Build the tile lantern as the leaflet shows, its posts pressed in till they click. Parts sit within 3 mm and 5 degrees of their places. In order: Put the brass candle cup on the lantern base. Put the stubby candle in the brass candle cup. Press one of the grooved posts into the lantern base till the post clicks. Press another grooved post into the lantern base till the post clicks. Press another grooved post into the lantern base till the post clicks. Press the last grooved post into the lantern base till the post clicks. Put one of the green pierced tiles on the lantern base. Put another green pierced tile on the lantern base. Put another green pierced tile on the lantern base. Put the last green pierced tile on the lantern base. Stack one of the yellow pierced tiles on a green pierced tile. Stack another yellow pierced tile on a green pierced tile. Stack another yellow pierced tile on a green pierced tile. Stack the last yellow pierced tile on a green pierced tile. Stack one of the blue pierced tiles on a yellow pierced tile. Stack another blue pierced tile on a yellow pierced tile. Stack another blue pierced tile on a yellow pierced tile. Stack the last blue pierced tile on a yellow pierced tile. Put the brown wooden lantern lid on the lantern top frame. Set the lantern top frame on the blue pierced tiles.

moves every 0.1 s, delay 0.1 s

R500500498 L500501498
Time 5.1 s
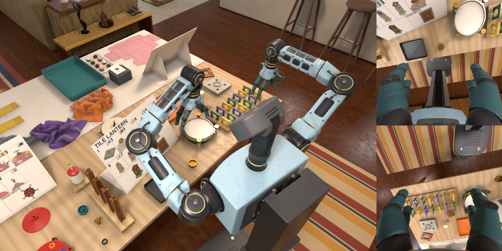C546 R589709508500600500419500442112t519434631i519566631m481566631r481434631e642664454 L500703452500600500582500558112t519566631i519434631m481434631r481566631e457681398

R500498498 L500498498
R500491498e498490501 L500491498e501490501
R500482498e498480501 L500482498e501481501
R500474498e498472500 L500474498e501473501
R500472498e498471500 L500473498e501472501
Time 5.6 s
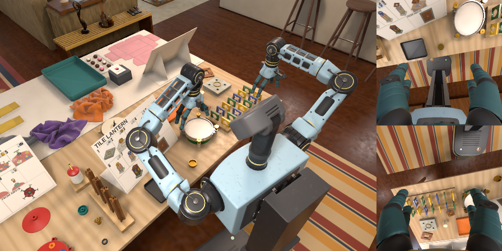C546 R589706508500600499419500442112t519434631i519566631m481566631r481434631e642662454 L500700452500600500582500558112t519566631i519434631m481434631r481566631e457678398

R500475498e499473501 L499475498e501473500
R500482498e499479501 L499483499e500480500
Re500488501
hold
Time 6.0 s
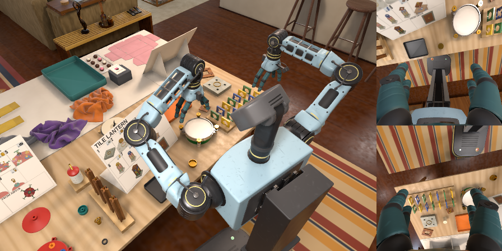C546 R589697508500600499419500442112t519434631i519566631m481566631r481434631e642653454 L500691452500600500582500558112t519566631i519434631m481434631r481566631e457669398

L500500498
hold
hold
L493505493e493498493
L485510486e484495483
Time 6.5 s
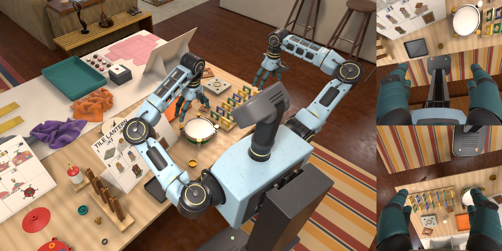C546 R589696508500600499419500442112t519434631i519566631m481566631r481434631e642652454 L500691452500600500582500558112t519566631i519434631m481434631r481566631e457668398

L473518476e472493468
R499500498 L462524468e465491455
L454530461e462492444
L449532457e463502440
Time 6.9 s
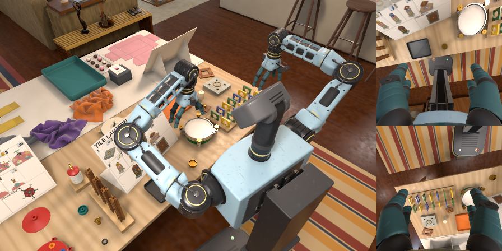C546 R589696508500600499419500442112t519434631i519566631m481566631r481434631e642652454 L493696446500600500582500558112t519566631i519434631m481434631r481566631e448666388

L448534455
L447535454
L447535455
L447535455
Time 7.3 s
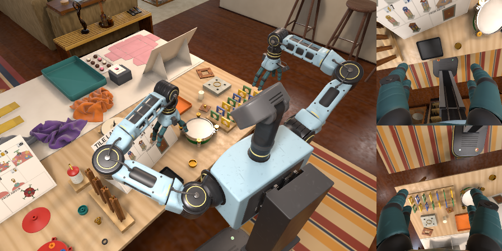C546 R589696508500600499419500442112t519434631i519566631m481566631r481434631e642652454 L475707431500600501582499558112t519566631i519434631m481434631r481566631e436670367

L450533458
L455530461
L462525467
L470520474
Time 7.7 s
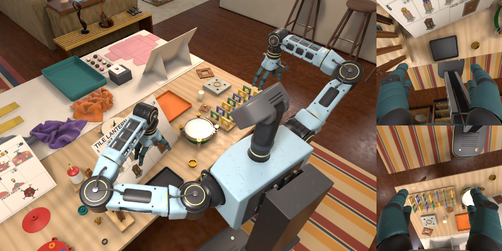C546 R589696508500600499419500442112t519434631i519566631m481566631r481434631e642652454 L458718416501600501582499558112t519566631i519434631m481434631r481566631e432678345

L479515482
L486510488500500501500
hold
hold
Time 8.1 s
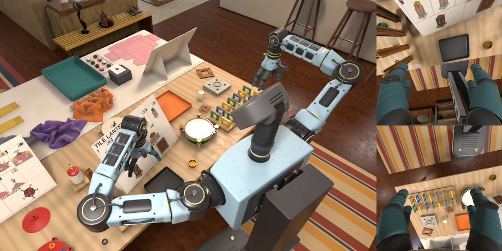C546 R589696508500600499419500442112t519434631i519566631m481566631r481434631e642652454 L449724409500600500582499558112t519566631i519434631m481434631r481566631e433682335

L500501498
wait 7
R501501499
R503504500500502502500
R507510501498506504500
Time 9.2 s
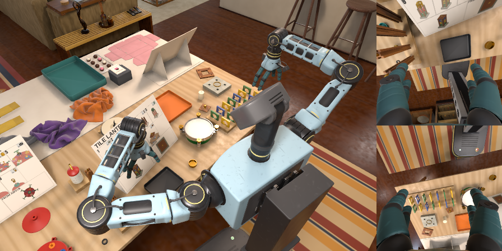C546 R589696508500600499419500442112t519434631i519566631m481566631r481434631e642652454 L449725408500600500582500558112t519566631i519434631m481434631r481566631e433682334

R511519502496511508500
R513529503494515511500 L501501499
R508540503492518514500e519543504
R497550501489518516500e516556509
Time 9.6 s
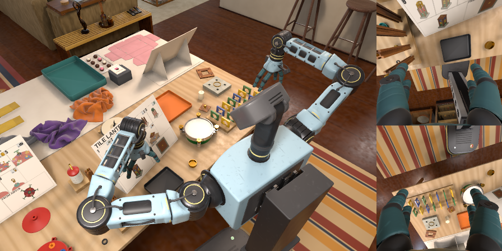C546 R591702509492600496413491451112t519434631i519566631m481566631r481434631e646658454 L448725408500600500582500558112t519566631i519434631m481434631r481566631e433682334

R479558497485517517500e508565516
R457562491483514517500e496569523
R431561484481509515500e481574530
R407554474482503513500e464569536
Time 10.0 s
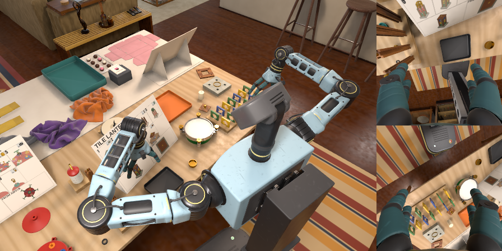C546 R586720509470594483409467473112t519434631i519566631m481566631r481434631e650679459 L449725408500600500582500558112t519566631i519434631m481434631r481566631e433682334

R386540463484496509500e445556543
R376527450488490504500e430538545
R376514437494486498500e417520544
R384506428501483494500e412501538
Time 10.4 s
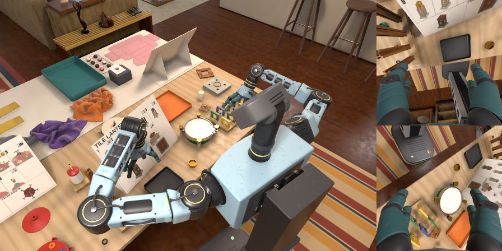C546 R551736497461585464414452481112t519434631i519566631m481566631r481434631e633700472 L449725409500600500582500558112t519566631i519434631m481434631r481566631e433682334

R400501424508483490500e410484530
R419501427514484488500e412470520
R440503435519486487500e418461510 L501501498
R457506448523488488500e429455502
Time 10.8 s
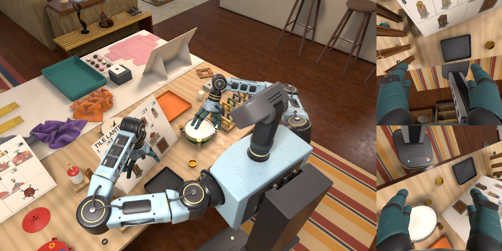C546 R514738472479590462415464462112t519434631i519566631m481566631r481434631e602698483 L448725408500600500582500558112t519566631i519434631m481434631r481566631e433682334

R472508462524490489500e441456495 Le500500500
R483508475523493491500e452458490
R490507486519495493500e464466489
R495506493514497496500e475474490
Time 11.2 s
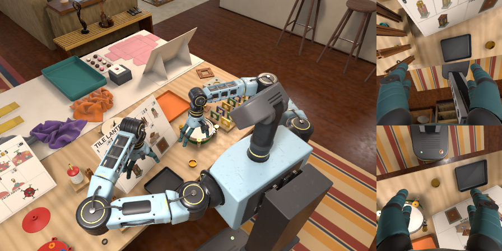C546 R502741457496599486418489444112t519434631i519566631m481566631r481434631e579683482 L448725408500600500582500558112t519566631i519434631m481434631r481566631e433682334

R498503497509499498500
hold
hold
R502501500
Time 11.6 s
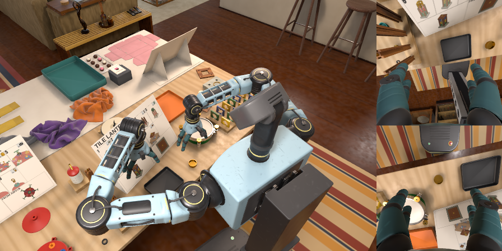C546 R500742456500600500419500442112t519434631i519566631m481566631r481434631e572676479 L448725408500600500582500558112t519566631i519434631m481434631r481566631e433682334

hold
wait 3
R503501499
hold
hold
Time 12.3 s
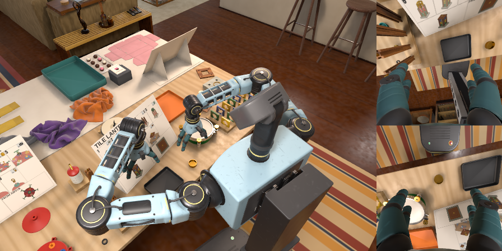C546 R501742456500600500419500442112t519434631i519566631m481566631r481434631e573677480 L448725408500600500582500558112t519566631i519434631m481434631r481566631e433682334

hold
R502504500500498500500t500502500i500498500m500498500r500502500
R501507500500496500500t500512500i500488500m500488500r500512500
R501511500500493500500
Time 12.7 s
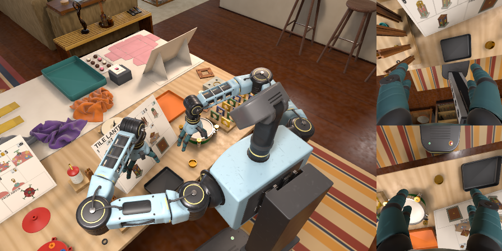C546 R501743456500600500419500441112t519435631i519565631m481565631r481435631e573677480 L448725408500600500582500558112t519566631i519434631m481434631r481566631e433682334

R501515500500491500500t500511500i500489500m500489500r500511500
R502520500500488500500t500511499i500490499m500490499r500510499
R502524499500486500500t500511500i500489500m500489500r500511500
R502528499500483501500t500511500i500489500m500489500r500511500
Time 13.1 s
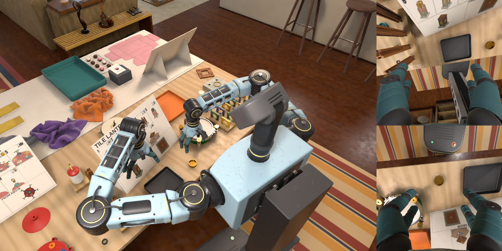C546 R501748456501600500427500432084t519451631i519551631m481551631r481449631e572679480 L448725408500600500582500558112t519566631i519434631m481434631r481566631e433682334

R501531500500481501500t500512500i500488500m500488500r500512500
R501532500500481501500t500512500i500489500m500489500r500511500
R501531500500482500500t500511500i500489500m500489500r500511500
R502529499501484500500t500505500i500495500m500495500r500505500
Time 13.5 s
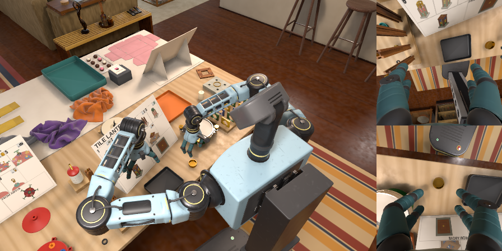C546 R501758456500600500443500418056t519465631i519538631m481538631r481462631e571684480 L448725408500600500582500558112t519566631i519434631m481434631r481566631e433682334

R502526499501487500500t500503500i500495500m500495500r500505500
R501523500500491501500t500502499
R501521500500494501500t500507498i500490498m500490498r500510498
R501518500500496501500t500503499i500496499m500496499r500504499
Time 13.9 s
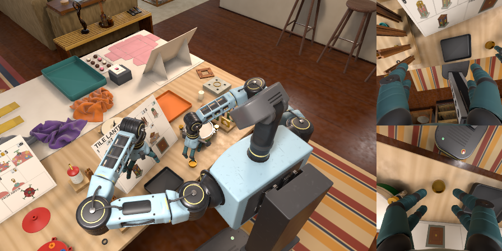C546 R501767456500600500456500410046t519470631i519532631m481532631r481468631e570689479 L448725408500600501582500558112t519566631i519434631m481434631r481566631e433682334

R502516499t500499501i500499500m500499500r500501500
R502513499
R501510500
R501507500t500499500
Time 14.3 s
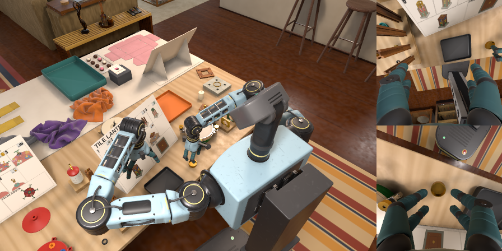C546 R501773456500600500459500409043t519471631i519529631m481529631r481471631e569692479 L448725408500600500582500558112t519566631i519434631m481434631r481566631e433682334

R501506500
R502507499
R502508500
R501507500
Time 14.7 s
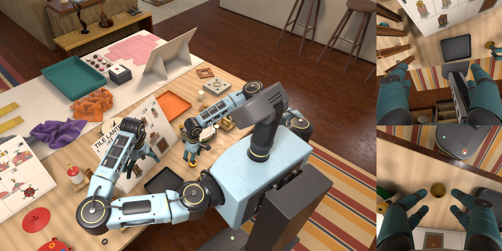C546 R501775456500600500459500409043t519470631i519530631m481530631r481470631e569693478 L448725408500600500582500558112t519566631i519434631m481434631r481566631e433682334

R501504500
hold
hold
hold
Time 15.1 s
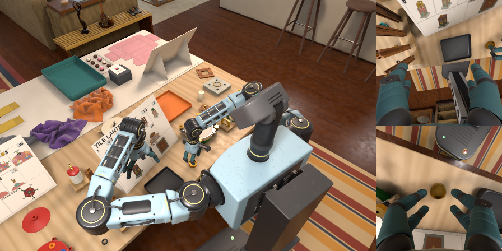C546 R501776456500600500459500409043t519470631i519530631m481530631r481470631e569694478 L448725408500600500582500558112t519566631i519434631m481434631r481566631e433682334

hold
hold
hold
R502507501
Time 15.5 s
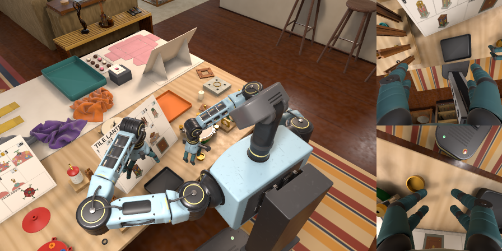C546 R501776456500600500459500409043t519470631i519530631m481530631r481470631e569694478 L448725408500600500582500558112t519566631i519434631m481434631r481566631e433682334

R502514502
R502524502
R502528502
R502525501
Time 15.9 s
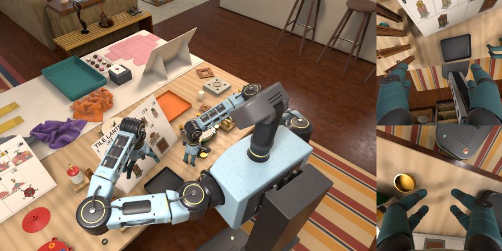C546 R501781456500600500459500409044t519470631i519530631m481530631r481470631e568696478 L448725408500600500582500558112t519566631i519434631m481434631r481566631e433682334

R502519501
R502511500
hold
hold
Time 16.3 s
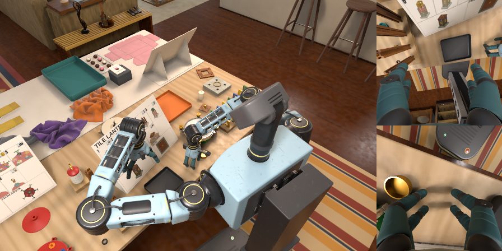C546 R501787457500600500459500409044t519470631i519530631m481530631r481470631e567700477 L448725408500600500582500558112t519566631i519434631m481434631r481566631e433682334

hold
R501490500
R502477501500501500500
R506459505500506500500
R513449511500514500500e521470512
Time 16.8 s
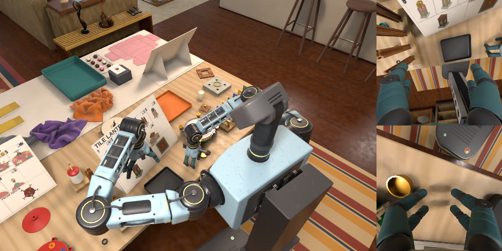C546 R501784457500600500458500409044t519470631i519530631m481530631r481470631e568698477 L448725408500600500582500558112t519566631i519434631m481434631r481566631e433682334

R526453523500527500500e535470515
R537467533499538500500e543477514 Le500498501
R537491533499537499500
R529511525499528499500
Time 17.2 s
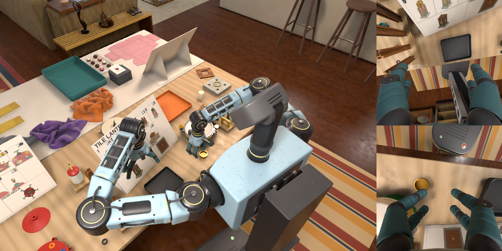C546 R508769463499600500436500423044t519470631i519530631m481530631r481470631e579689482 L448725408500600501582500558112t519566631i519434631m481434631r481566631e433682334

R517521514500515499500
R508520506
R502515501500502500500
R501512500
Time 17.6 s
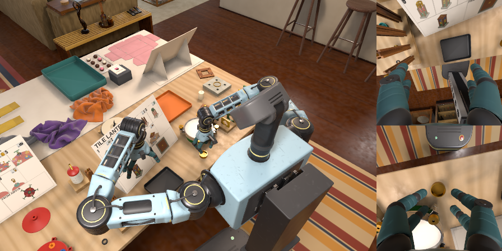C546 R516773470500600500419500441044t519470631i519530631m481530631r481470631e585690484 L448725408500600500582500558112t519566631i519434631m481434631r481566631e433681334

hold
R502504499
R501502499
hold
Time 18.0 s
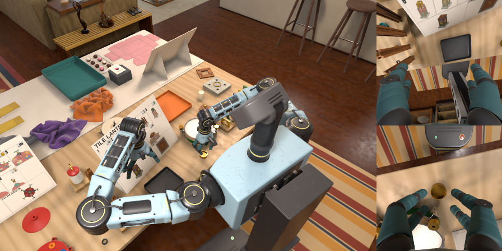C546 R516776470500600500419500442044t519470631i519530631m481530631r481470631e585692483 L448725408500600500582500558112t519566631i519434631m481434631r481566631e433681334

hold
hold
R501507500
R501514501
